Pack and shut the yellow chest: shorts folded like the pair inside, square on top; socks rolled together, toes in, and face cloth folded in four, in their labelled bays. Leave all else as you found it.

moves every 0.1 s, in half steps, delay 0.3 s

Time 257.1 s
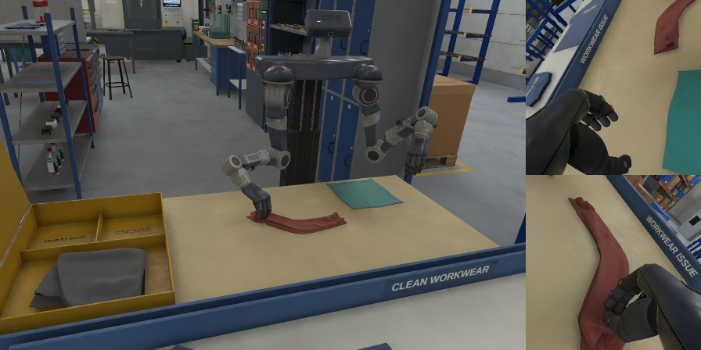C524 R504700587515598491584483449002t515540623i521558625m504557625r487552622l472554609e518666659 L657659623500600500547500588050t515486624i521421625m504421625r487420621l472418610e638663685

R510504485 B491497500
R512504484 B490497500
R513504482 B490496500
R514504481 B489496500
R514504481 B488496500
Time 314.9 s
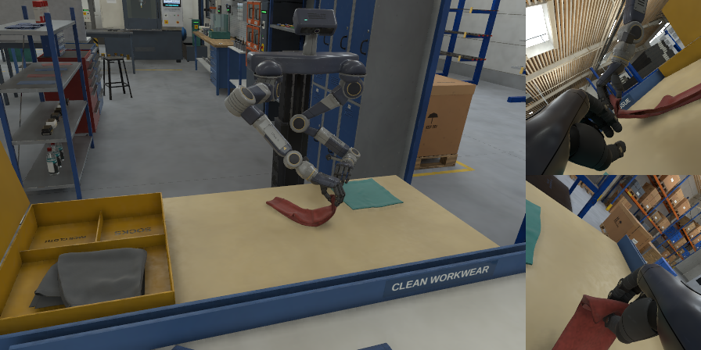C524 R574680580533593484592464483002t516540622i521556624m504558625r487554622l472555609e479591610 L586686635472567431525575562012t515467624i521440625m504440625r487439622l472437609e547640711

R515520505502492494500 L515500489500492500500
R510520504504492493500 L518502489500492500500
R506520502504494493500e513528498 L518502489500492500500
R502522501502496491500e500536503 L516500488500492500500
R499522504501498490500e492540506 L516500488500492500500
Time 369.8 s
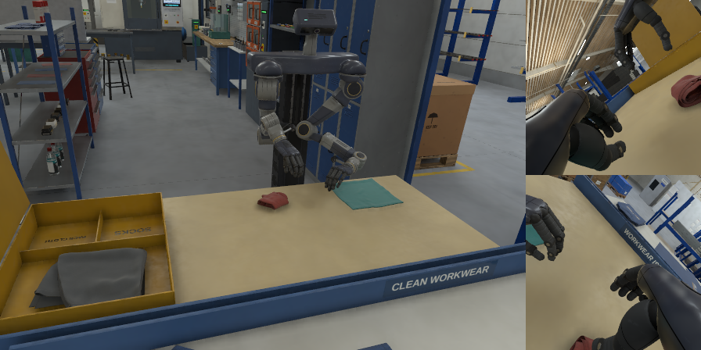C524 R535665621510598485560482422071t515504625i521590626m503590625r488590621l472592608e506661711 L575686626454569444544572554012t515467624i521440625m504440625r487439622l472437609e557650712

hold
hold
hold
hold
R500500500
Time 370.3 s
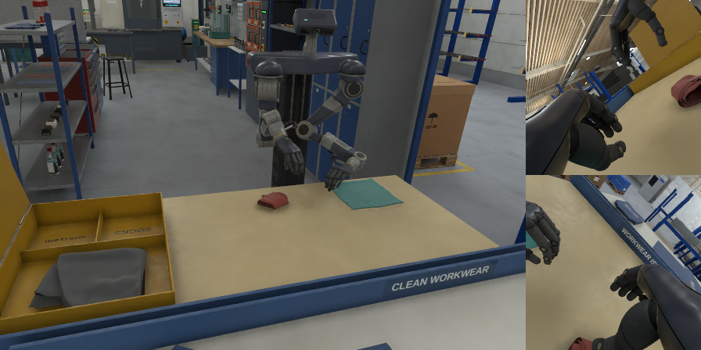C524 R535664621510598486559483421071t515504625i521590626m503590625r488590621l472592608e506661710 L575686626454569444544572554012t515467624i521440625m504440625r487439622l472437609e557650712

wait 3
B498503500
B494511500
B488522500
B481533499
B475542499
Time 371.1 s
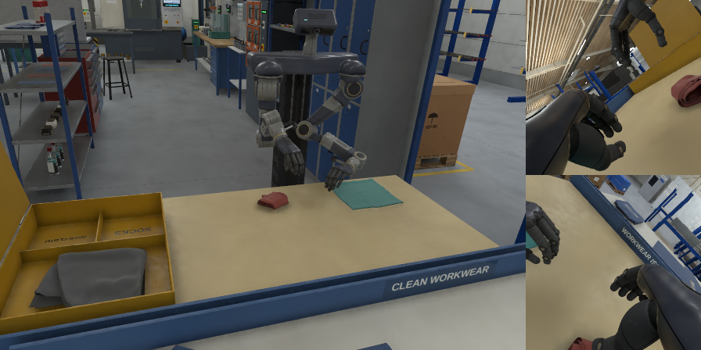C524 R535664621510598486559483421071t515504625i521590626m503590625r488590621l472592608e507661712 L576686627454570444544572554012t515467624i521440625m504440625r487439622l472437609e558650714

B472549500
B470553500
B470553499
B471551499
B473547499
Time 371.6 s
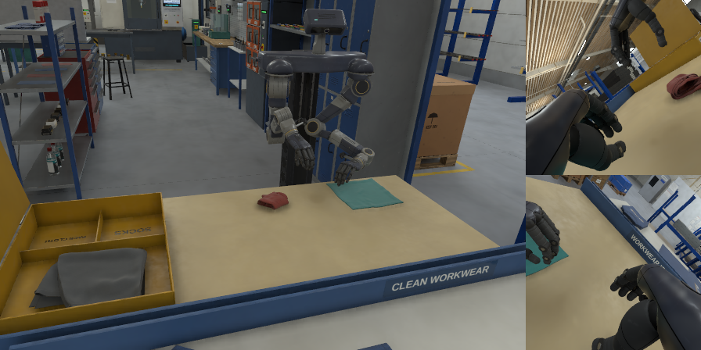C524 R552664640510598486559482421071t515504625i521590626m503590625r488590621l472592608e526661732 L593685645454569444544572554012t515467624i521440625m504440625r487439622l472437609e577650733

B477541500
B482531500
B488521500
B494509500
R494502495
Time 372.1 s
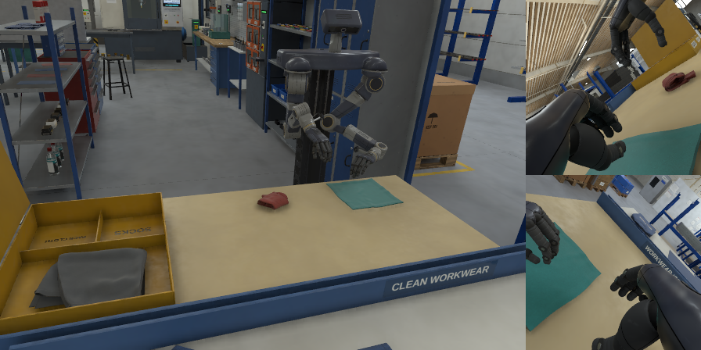C524 R573664662510598485558482421071t515504625i521590626m503590625r488590621l472592608e545661752 L614685667454569444544572553012t515467624i521440625m504440625r487439622l472437609e596650753

hold
hold
hold
hold
hold
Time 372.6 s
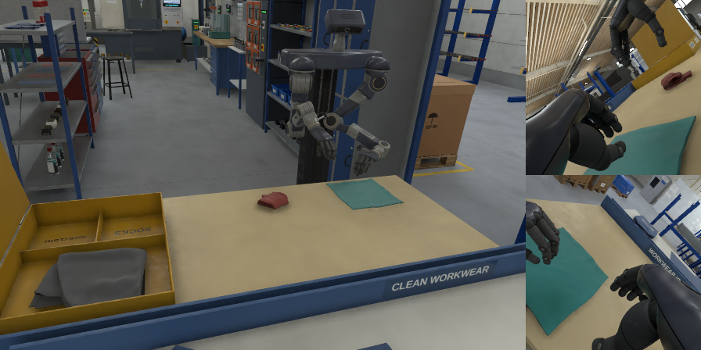C524 R575664664510598486558483421071t515504625i521590626m503590625r488590621l472592608e547661754 L615686669454569445544572554012t515467624i521440625m504440625r487439622l472437609e598650755

hold
hold
L507494498507494498500t500503500i500497500m500497500r500497500l500497500
L514488496513488498500t500511500i500488500m500489500r500490500l500489500
L517484496514486496500t500519500i500481500m500485500r500481500l500484500
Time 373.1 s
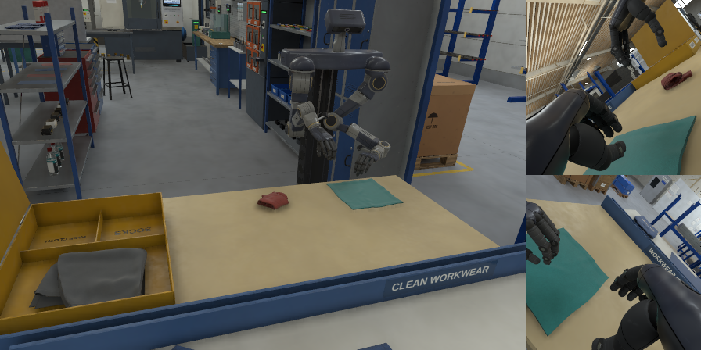C524 R575664664510598486558483421071t515504625i521590626m503590625r488590621l472592608e547661754 L616686670454569444544572554012t515467624i521440625m504440625r487439622l472437609e598650755

L518482494518484494500t500524500i500476500m500476500r500476500l498477500
L521480494521482494500t500526500i500475500m500474500r500480501l499477497
L521480494521482494500r500483500l501485496
L522480493521480494500r500490499l502493497e479480490
L526478491522478493500e479478484
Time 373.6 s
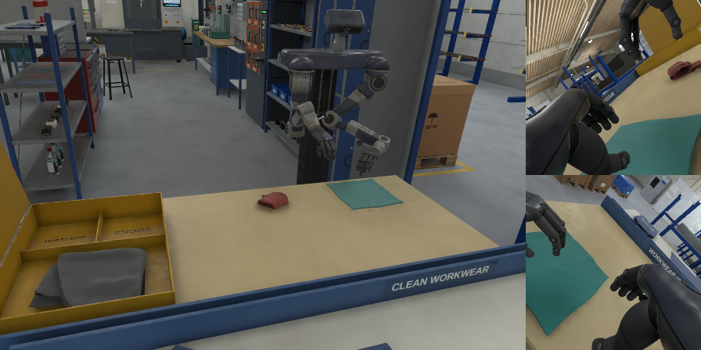C524 R575664664510598486558483421071t515504625i521590626m503590625r488590621l472592608e547661754 L620682668463578450539562568058t515489625i521416625m504417626r487416622l471413610e594646755

L526476491524478494500m500499500
L526476491524478494500
L528478490525476493500
L528478490525478493500
L528478490525478493500e494490473
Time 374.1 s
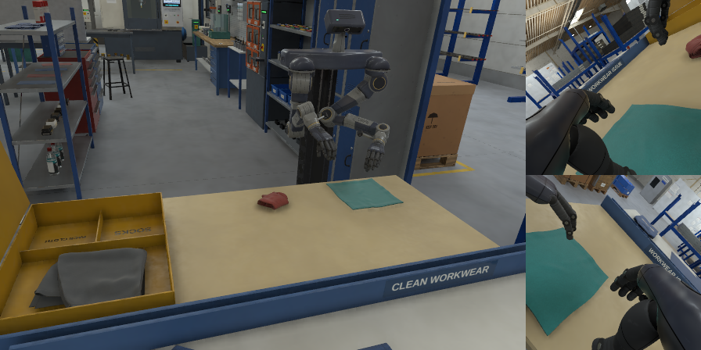C524 R575664664510598486558483421071t515504625i521590626m503590625r488590621l472592608e547661754 L628677666477590462527543586084t515503624i521404625m504404625r487403621l473403606e589641752

L526478491524478494500e503500479
L525478493522480493500e510508482
L525482493521480494500e511510478
L522484493520482496500e508502470
L521484494518484494500e508502470
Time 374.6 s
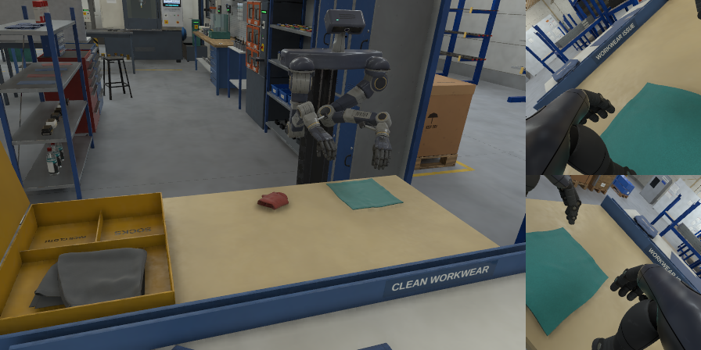C524 R575664664510598486558483421071t515504625i521590626m503590625r488590621l472592608e547661754 L635671663489597481509520597085t515503624i521404625m504403625r487403621l473403606e589640745

L518484494515484495500e512506474
L517488496514486496500e508502475
hold
L504496501503498500500
L500498503
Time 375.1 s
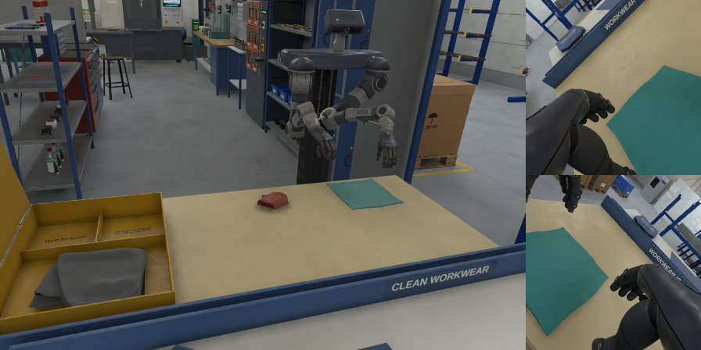C524 R575664664510598486558483421071t515504625i521590626m503590625r488590621l472592608e547661754 L641667661496600497493503600085t515503624i521404625m504403625r487403621l473403606e591641737

hold
hold
hold
R502498501
R504496501498498499500
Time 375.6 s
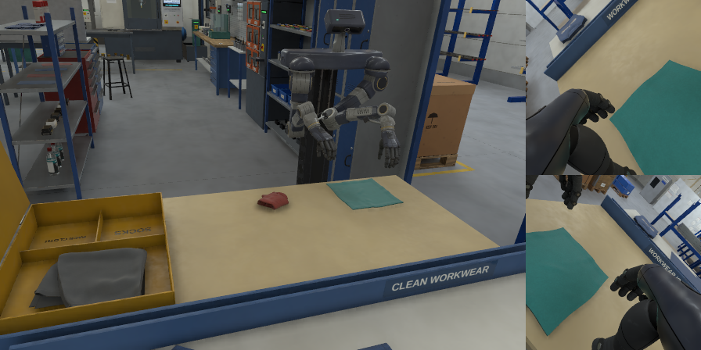C524 R575664664510598486558483421071t515504625i521590626m503590625r488590621l472592608e547661754 L642667661496600499491500600085t515503624i521404625m504403625r487403621l473403606e591640736

R510492498494496498500
R518488494490494494500
R526482491485490490500
R532476488482488487500
R539470486479488484500
R543462484476488482500
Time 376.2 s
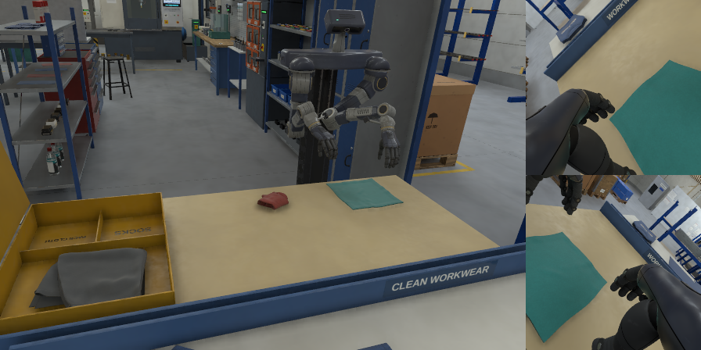C524 R578662663514597481560476424071t515504625i521590626m503590625r488590621l472592608e546661754 L642667661496600499491500600085t515503624i521404625m504403625r487403621l473403606e591640736

R546454484473488479500e487500499
R546446484470488477500e486500501
R543438484468490472500e490498502
R539432483467494468500e490498505
R533428484466498465500e489498504
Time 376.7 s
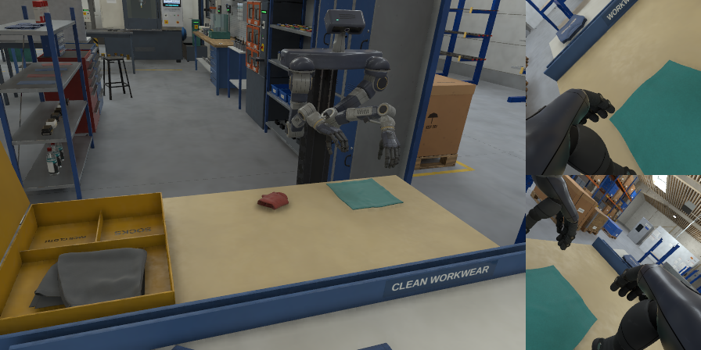C524 R590651657532587463563451440071t515504625i521590626m503590625r488590621l472592608e544661754 L642667661496600499491500600085t515503624i521404625m504403625r487403621l473403606e591640736

R524426484468502464500e487498502
R513426482472508462500e487498502
R503430481475514462500e486498501
R503438484475516468500e480500499
R512454492477516475500e474500493
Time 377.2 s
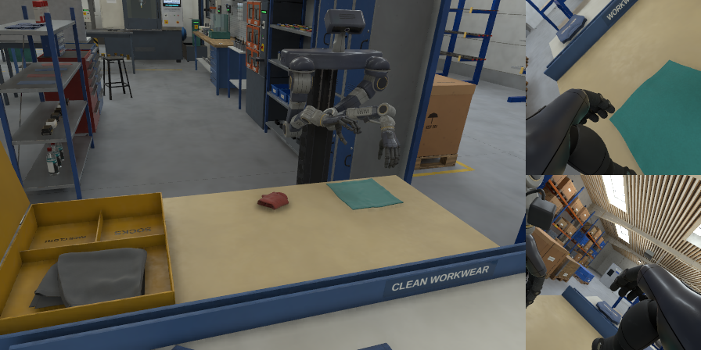C524 R600631651556558441543419461071t515504625i521590626m503590625r488590621l472592608e541661754 L642667661496600499491500600085t515503624i521404625m504403625r487403621l473403606e591640736

R521470497480518483500e471500491
R523488501487520491500
R523500504493522496500e470502482
R516506500500528500500e477506475
R493500486503536503500e490512465
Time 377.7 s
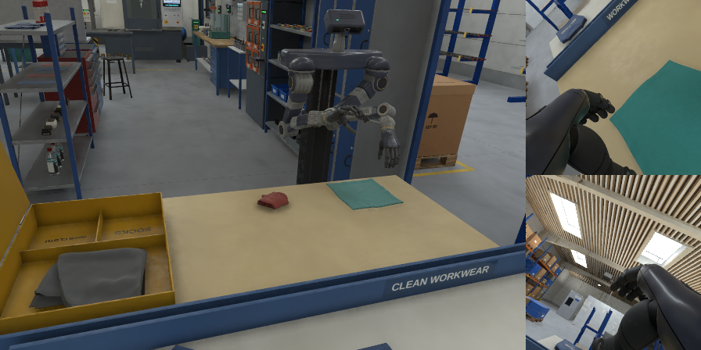C524 R603618647556530423517405475071t515504625i521590626m503590625r488590621l472592608e534661753 L642666661496600499491500600085t515503624i521404625m504403625r487403621l473403606e591640736

R464500466507544504500e506516460
R441504452513548503500e515516458
R434514454522546506500e520514456
R438528465529542509500e520512456
R447546475536538513500
